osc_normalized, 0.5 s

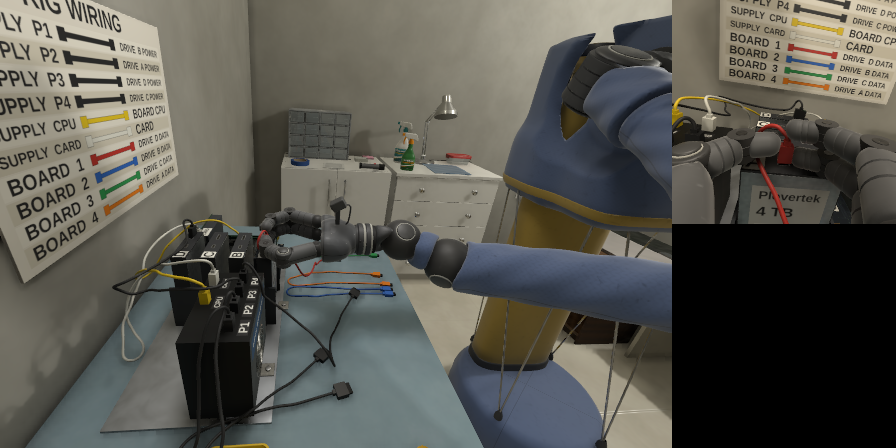R 285 -990 974, -2 -100 -2, -100 2 9, 6, tips 0 -15 156, 15 11 158, -15 18 160. Base. Camera 787 -901 1231, -91 9 -41, 7 100 7

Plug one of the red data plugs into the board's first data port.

[-0.004, 0.003, 0.006, 0.000, 0.000, 0.000, 0.53, 0.000, -0.054, 0.009, 0.000, 0.024, 0.006, 0.000, 0.046, 0.002, 0.000, 0.000, 0.000]
